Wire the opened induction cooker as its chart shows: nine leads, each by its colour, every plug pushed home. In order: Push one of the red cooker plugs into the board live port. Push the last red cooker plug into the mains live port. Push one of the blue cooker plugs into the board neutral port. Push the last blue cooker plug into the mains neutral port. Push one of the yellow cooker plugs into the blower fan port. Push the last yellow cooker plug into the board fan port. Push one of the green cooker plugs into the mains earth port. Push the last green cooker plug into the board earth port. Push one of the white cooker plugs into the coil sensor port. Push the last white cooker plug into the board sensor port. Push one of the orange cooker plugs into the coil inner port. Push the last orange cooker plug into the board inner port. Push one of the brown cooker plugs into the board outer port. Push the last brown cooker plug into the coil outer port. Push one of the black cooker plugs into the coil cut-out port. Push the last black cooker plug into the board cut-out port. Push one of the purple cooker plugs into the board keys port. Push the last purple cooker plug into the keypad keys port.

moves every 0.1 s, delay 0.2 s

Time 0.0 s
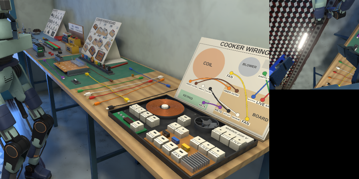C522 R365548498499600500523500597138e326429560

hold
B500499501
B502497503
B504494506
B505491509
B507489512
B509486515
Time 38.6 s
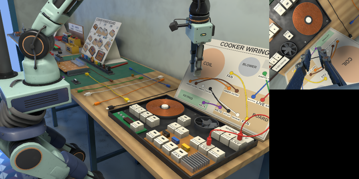C522 R553567470504598521493479598025e468475480

R483512552502509511500
R483511551502510511500
R482510551502510511500
R482510552503509511500
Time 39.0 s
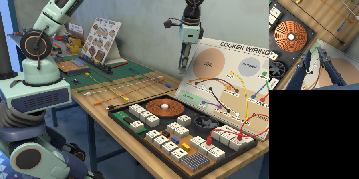C522 R545572492492597523511478597025e468476489

R482510552503509511500
R482510551503509510500
R481509552503509510500
R481508551504510510500
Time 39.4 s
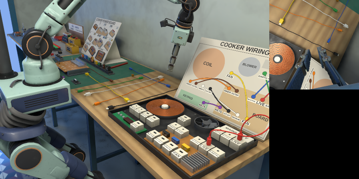C522 R537576514480594528529479593025e469479496

R481508551504510510500
R480507551504509510500
R480506552504509510500e499507518
R480506552503510510500
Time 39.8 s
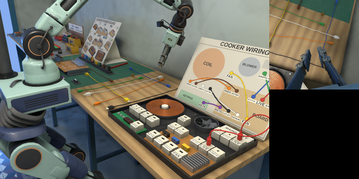C522 R529580536471589535545480587025e469482503

R480505551503510510500
R479503550504510510500
R478503550503509509500
R477502551503509510500
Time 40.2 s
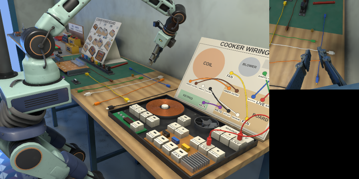C522 R519582559463582543560485579025e468485510

R476502550503510510500
R477504549503510510500
R477505549503510510500
R478509547504509509500
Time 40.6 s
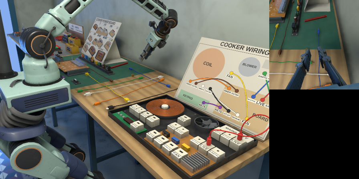C522 R509583581459575552572492569025e467488516

R480513543504508508500e497511516
R484517534503507506500
R488519525502505504500
R494516514502503502500
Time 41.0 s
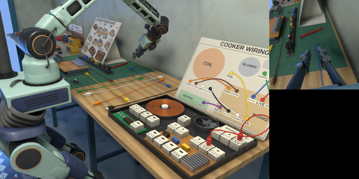C522 R500588600456567560581500559025e466493523

R497513506
R499507502
R500503500
hold
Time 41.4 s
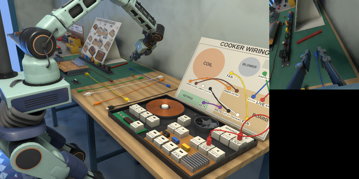C522 R497594606456564563583501556025e467496525

hold
R497506503500501500500
R495513506
R494518506
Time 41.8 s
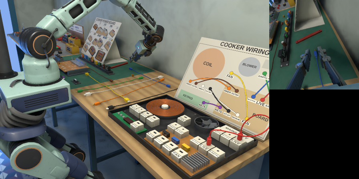C522 R497595606457564563583501556025e467496525

R495519506
R496519504
R498516502
R499512500499501500500
